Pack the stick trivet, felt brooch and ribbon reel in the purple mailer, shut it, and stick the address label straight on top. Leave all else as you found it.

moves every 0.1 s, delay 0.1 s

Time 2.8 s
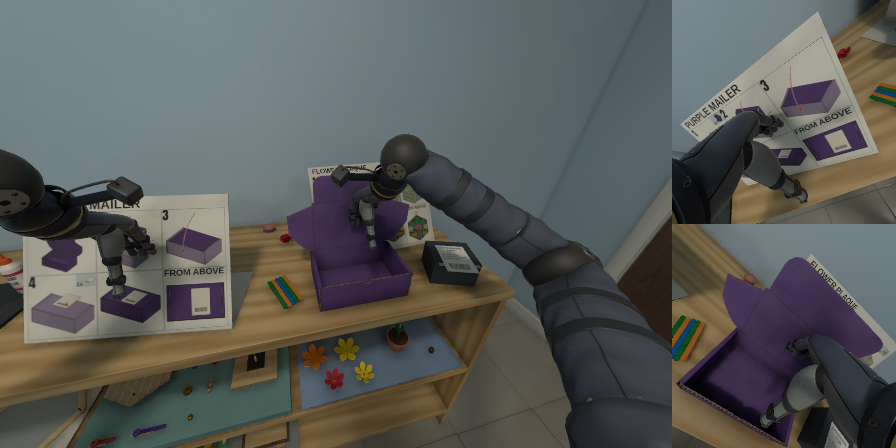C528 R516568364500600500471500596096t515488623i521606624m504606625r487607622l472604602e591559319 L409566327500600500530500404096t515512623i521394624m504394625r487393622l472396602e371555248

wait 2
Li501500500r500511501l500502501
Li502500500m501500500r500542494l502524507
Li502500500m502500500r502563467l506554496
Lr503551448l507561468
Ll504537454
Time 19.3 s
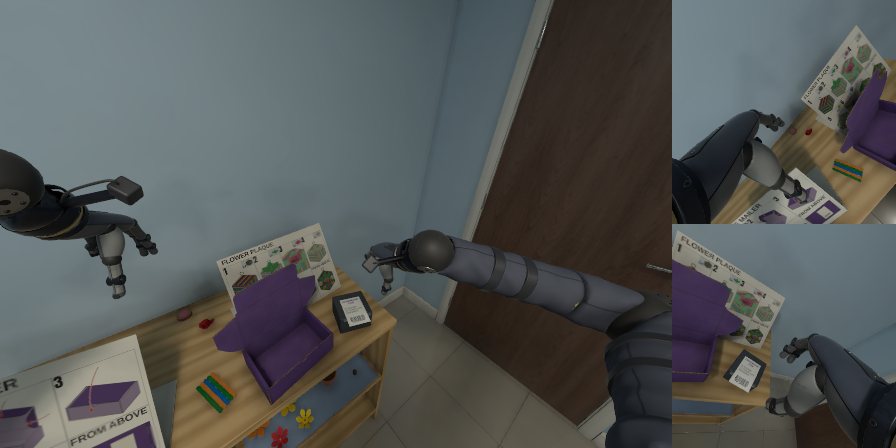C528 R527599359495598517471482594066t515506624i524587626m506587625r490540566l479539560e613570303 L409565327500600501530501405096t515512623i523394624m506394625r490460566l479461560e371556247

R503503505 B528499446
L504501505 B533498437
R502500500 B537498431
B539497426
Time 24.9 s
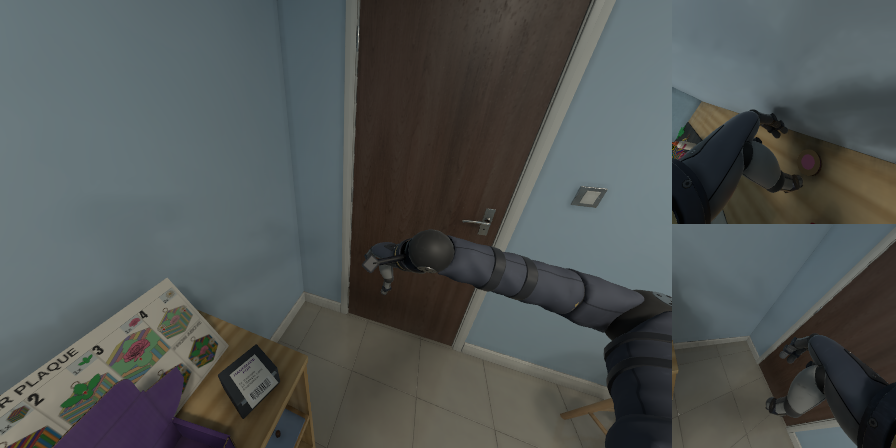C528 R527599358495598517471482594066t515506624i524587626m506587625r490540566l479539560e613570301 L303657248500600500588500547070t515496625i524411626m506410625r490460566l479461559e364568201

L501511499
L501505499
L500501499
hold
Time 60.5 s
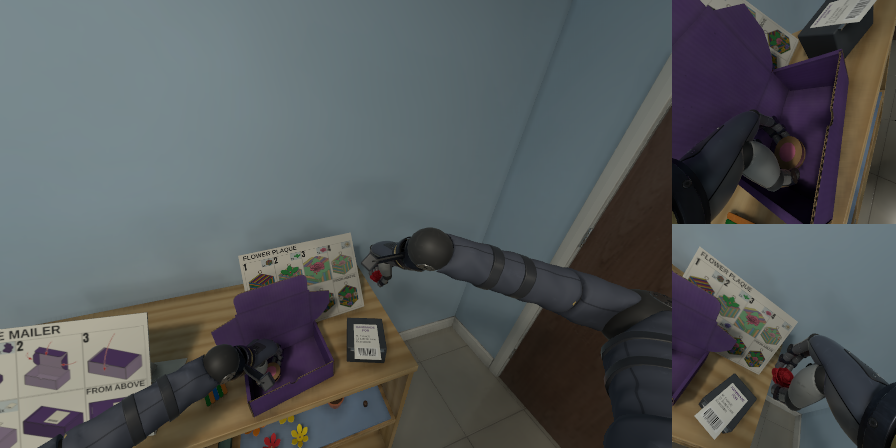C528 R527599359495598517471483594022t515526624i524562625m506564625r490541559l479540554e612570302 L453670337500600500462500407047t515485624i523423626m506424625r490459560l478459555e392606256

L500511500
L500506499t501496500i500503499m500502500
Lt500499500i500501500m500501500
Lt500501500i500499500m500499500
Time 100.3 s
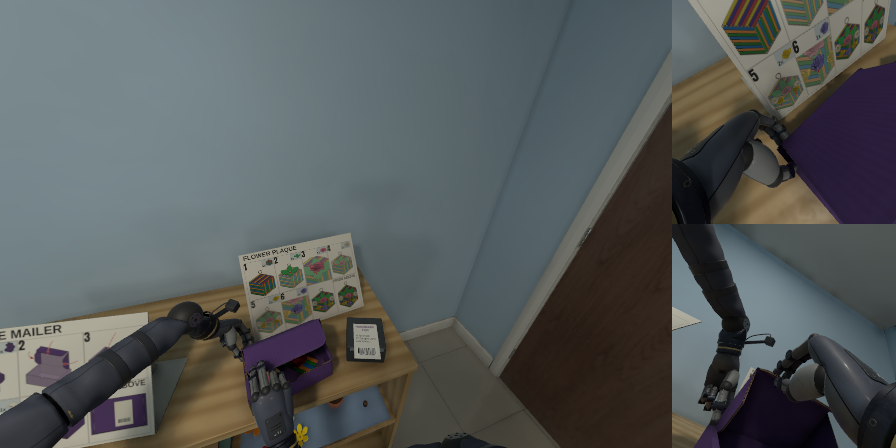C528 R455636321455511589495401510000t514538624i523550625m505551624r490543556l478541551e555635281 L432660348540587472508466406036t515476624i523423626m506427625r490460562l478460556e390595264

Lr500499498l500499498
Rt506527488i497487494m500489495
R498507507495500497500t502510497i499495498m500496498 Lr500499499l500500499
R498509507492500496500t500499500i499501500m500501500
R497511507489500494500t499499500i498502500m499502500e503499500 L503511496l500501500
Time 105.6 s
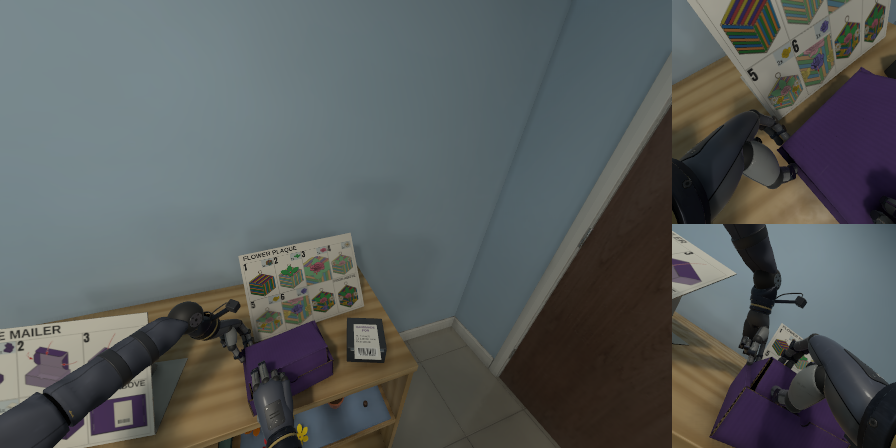C528 R455652322465561571473421555034t515523624i523573625m506573625r490541563l479539557e560638270 L433661347540587471507465406039t515479624i523425625m506426626r490459566l479460559e390595263

R502501497484500492500t500497500i501501500m500501500r499500502l500500502e496500502 L501505499
R502505497484500492500
R502510496485500493500i500500501
R502514496487500494500r500499501
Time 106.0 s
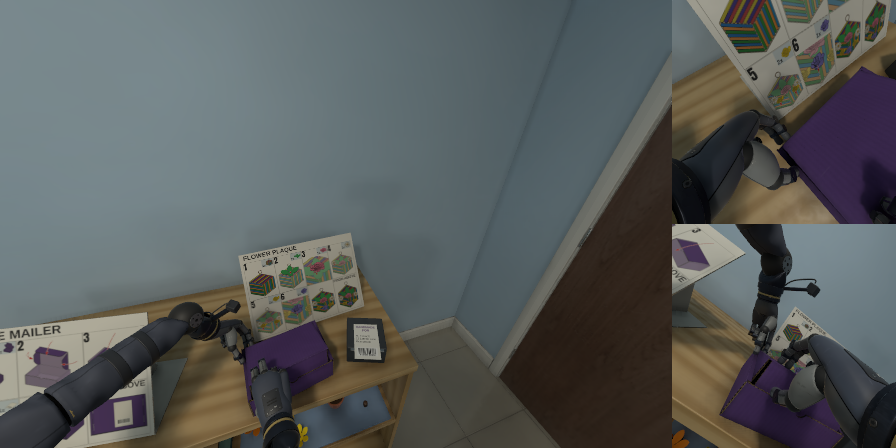C528 R456653321473580554465440571039t515521624i524575625m506575625r490541565l479539559e559638270 L433661347540587471507465406043t515483624i524425625m506425625r490459566l479460559e391595263

R501516497491500495500m500498500 Lt500499500
R501515498494500497500i500498500m500497500 Lt500498500
R501513499497500498500
R501509499498500499500i500498499m500496500
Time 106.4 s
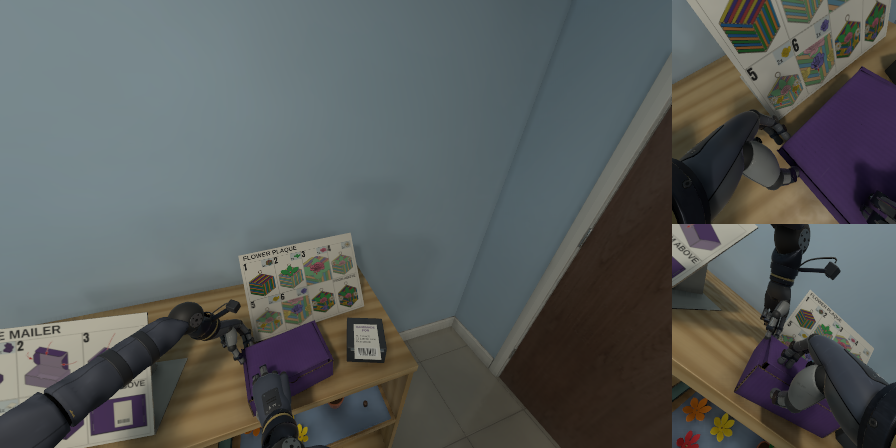C528 R457659319479588542461453579040t515520624i524574626m506576626r490540566l479539559e557638269 L433661347540587471507465406043t515483624i524425625m506425625r490459566l479460559e391595263

R500505500 Lt500497500
Rm500495499
Ri500501500 L501504499
Lt500496500
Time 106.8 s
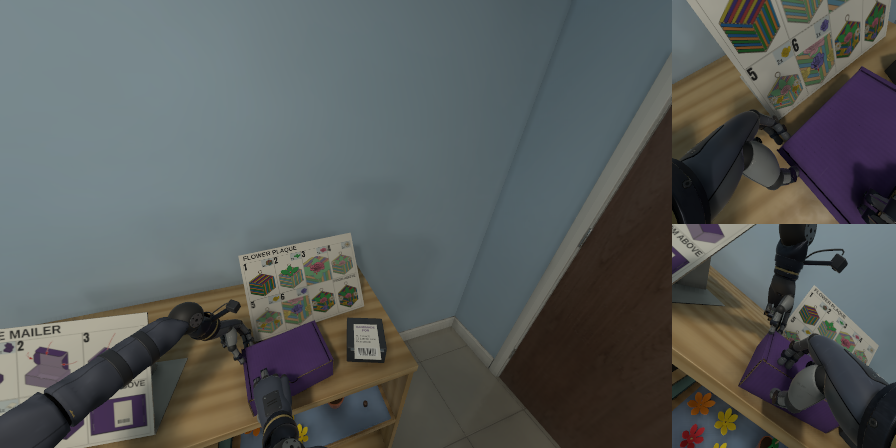C528 R457662318480589541460455580038t515520624i524572625m507574626r490540566l479539559e557638269 L433661347540587471507465406043t515483624i524425625m506425625r490459566l479460559e391595263

R500500500m499496499 Lt500499500i500498500m500497500
R501498500 L501502500
R501494499 L500500501m500498500
R502487499m500501500e501498504 L498495502
R504480500t500496500i500504500m501507500 L495488501501500500500
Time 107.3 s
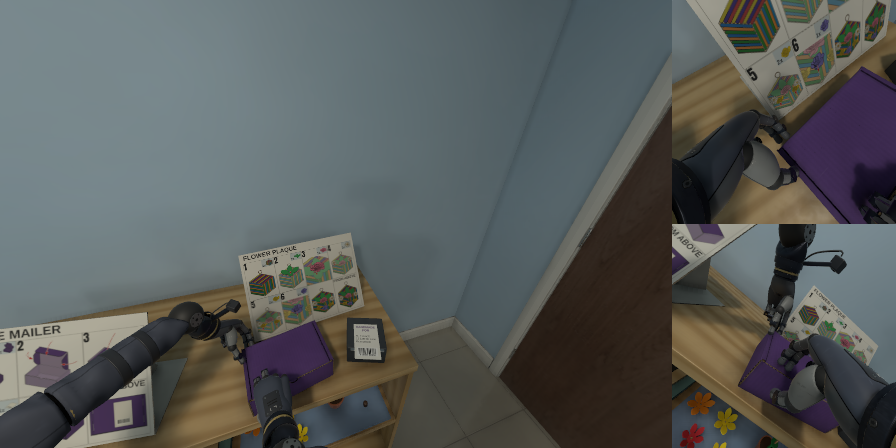C528 R457661318480589540460455580036t515520624i524573625m506570625r490540566l479539559e557638269 L433661347540587471507465407045t515483624i524423625m506423625r490459566l479460559e391595263

R510474503499500500500t500488500i500513500m501515500 L491479499502499501500t500501500
R517470506498501499500t500487500i500513500m500515500 L488471496503499503500t500505500i499496500m500497500
R524469511498502499500 L484464492504498505500t500511500i499489500m500490500
R530469517497502499500e516492517 L482460486506498506500t500510500
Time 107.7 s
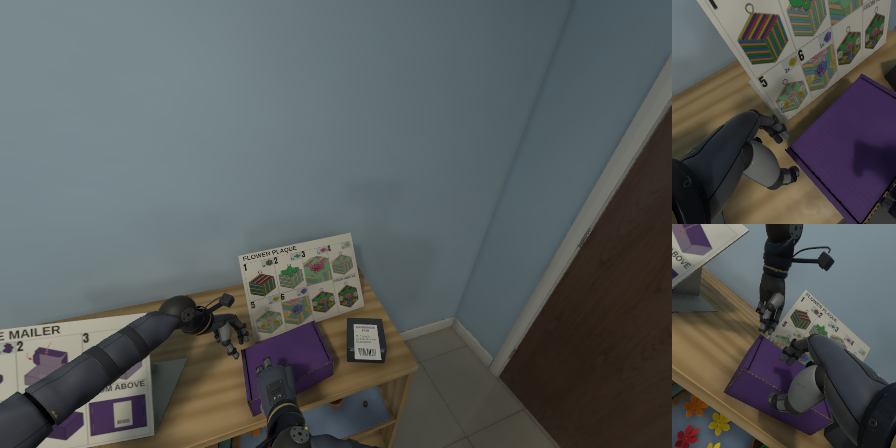C528 R461650319480590539461456581058t515511624i524584625m506583625r490540566l479539559e559637271 L429653347538589473509468406047t515484624i524423625m507422625r490459566l479460559e387592261

R536470521496502498500e520490521 L481457481508497508500i500494500
R539470524495503498500e521488520 L481456478509496510500
R540470524495503498500e521487519 L480455475509496511500
R540469524496503498500e521485520 L480455474510496511500
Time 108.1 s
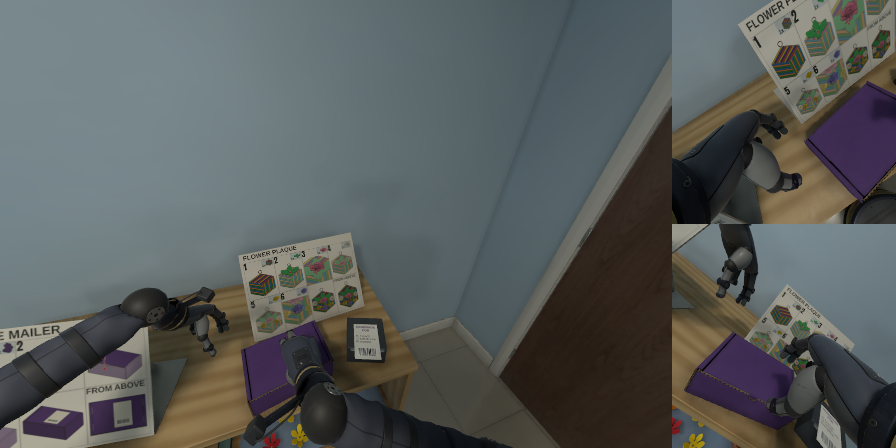C528 R476637327484592535463462584065t515507624i524587625m506587625r490540566l479539559e568633279 L421635340528595486517481403066t515493624i523413625m507413625r490459566l479460559e376583250

R539470524496503498500e521483520 L480455474510496512500
R539470525495503498500 L481456474510496512500
R540470525495503498500 L482458476510496511500
R540470524496503498500 L483462478509496510500
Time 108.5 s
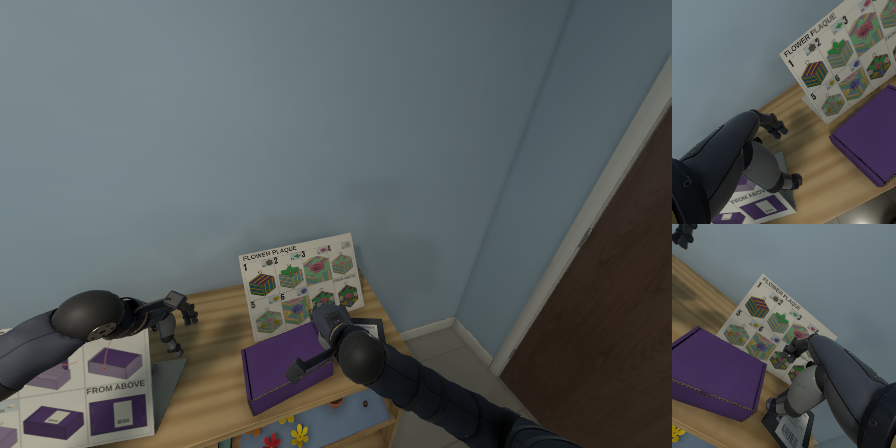C528 R494624338487595529465469588066t515507624i524587625m506587625r490540566l479539559e577626288 L411615329511599503525500403066t515493624i523413625m507413625r490459566l479460559e368574236

R539471524496503497500 L486469481507497508500
R539470525495502498500 L489476485505498507500
R539471525495502498500 L492484491503499505500
R537473523496503498500 L495490495502499503500
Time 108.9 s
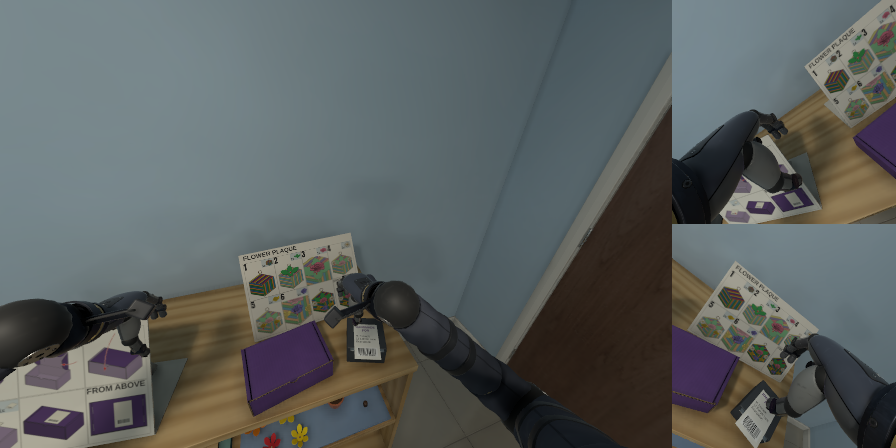C528 R511611348491597523468476591066t515507624i524587625m506587625r490540566l479539559e586617295 L405601321497599515528515405066t515493624i523413625m507413625r490459566l479460559e364569227

R531477519497503498500
R525481515497502499500
R517487511498501499500
R510492507
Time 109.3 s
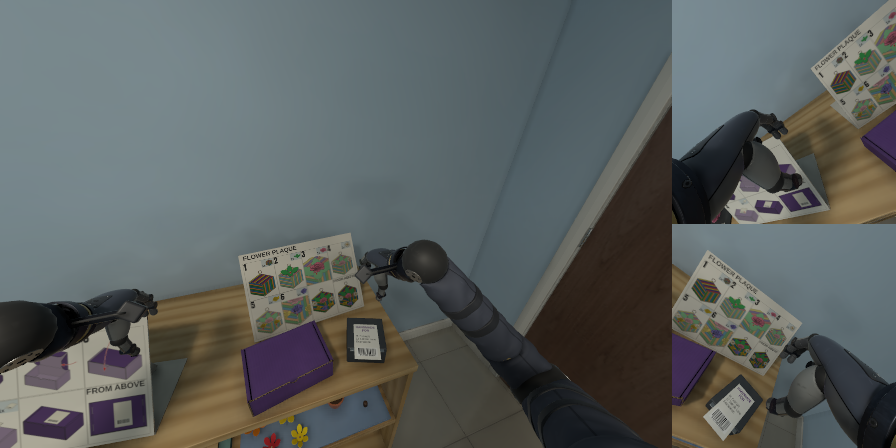C528 R525601356494598517470482594066t515507624i524587625m506587625r490540566l479539559e591609299 L403599320495598517529518406066t515493624i523413625m507413625r490459566l479460559e364568225

R505497503
hold
hold
hold
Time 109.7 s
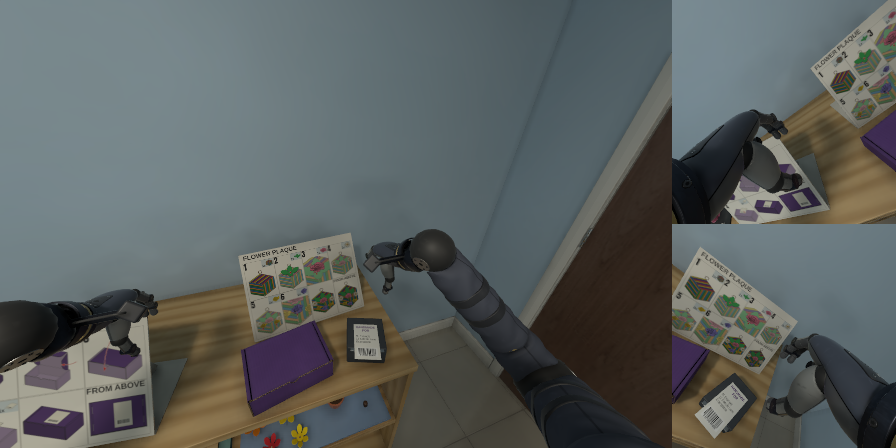C528 R528599358495598517471482594066t515507624i524587625m506587625r490540566l479539559e592608300 L403599320495598516529517406066t515493624i523413625m507413625r490459566l479460559e364568225

B500500496
B500500486
B500500471
R502500500 B501500456
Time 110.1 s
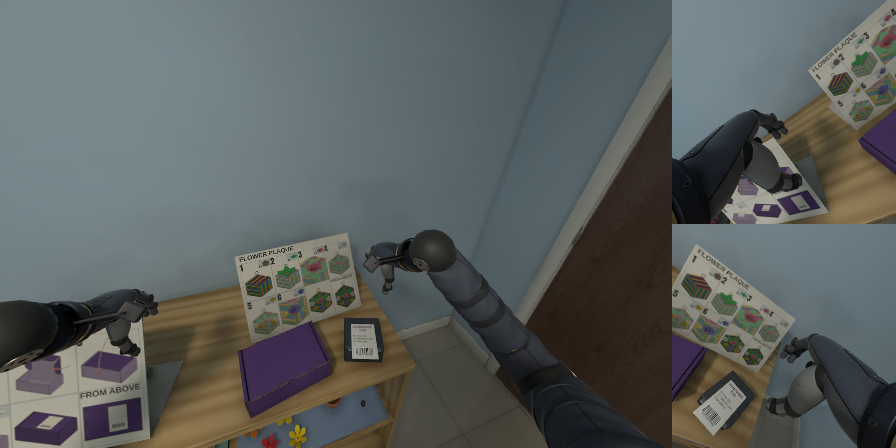C528 R528599358495598517471482594066t515507624i524587625m506587625r490540566l479539559e592608301 L403599320495598517529517406066t515493624i523413625m507413625r490459566l479460559e364568223

L503499501 B501500444
B501500435
R502500500500501500500 B500500430
L500500500 B500500428
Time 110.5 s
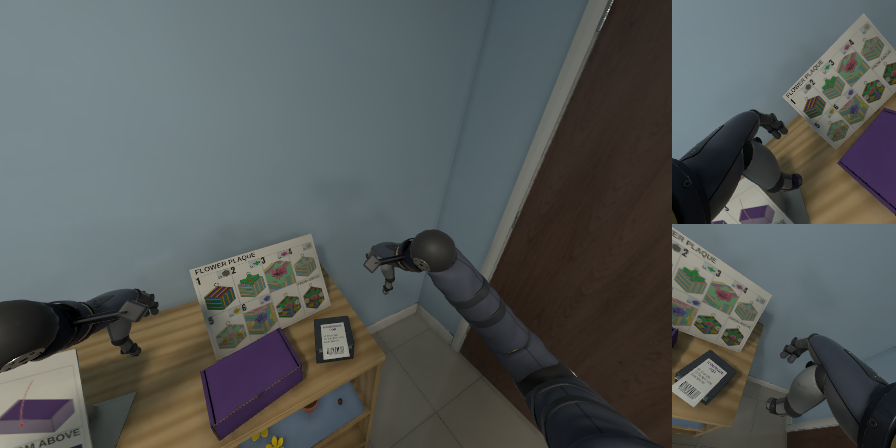C528 R528599358495598517471482594066t515507624i524587625m506587625r490540566l479539559e590608302 L404599320495599516529517406066t515493624i523413625m507413625r490459566l479460559e364568221

B501500430
B501500436
B501500445
R499500500 B500500456
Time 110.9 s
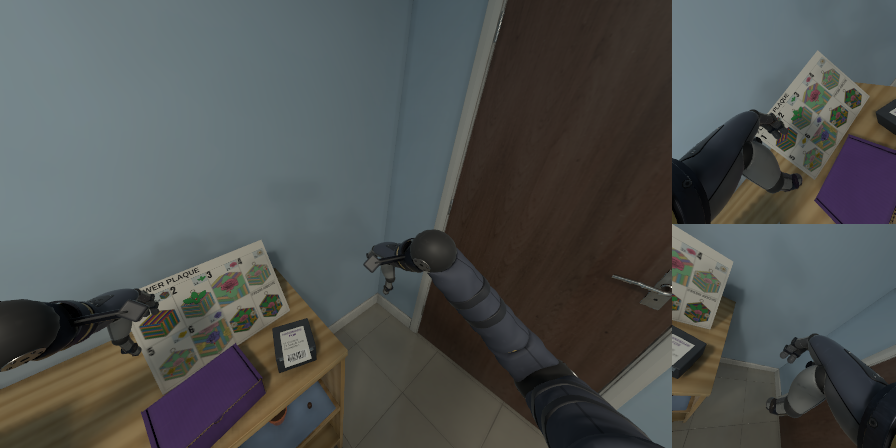C528 R528599358495598517472482594066t515507624i524587625m506587625r490540566l479539559e591608301 L403599320495599516529517406066t515493624i523413625m507413625r490459566l479460559e364568222

B500500469
R498499499 L499499498 B500500485
R497499499500499500500 L498499498 B495500502
R497500500 B482500519
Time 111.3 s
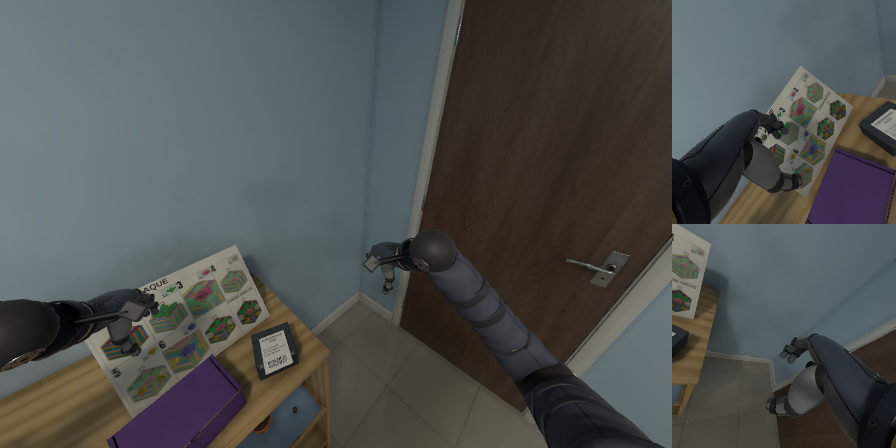C528 R528599358495598517471482594066t515507624i524587625m506587625r490540566l479539559e592608300 L403599320494599516529517406066t515493624i523413625m507413625r490459566l479460559e364568225

R499499498500500500500 L499500497 B466499534
R500496493 L500497492 B453498546
R500495491 B447497551
B447497550
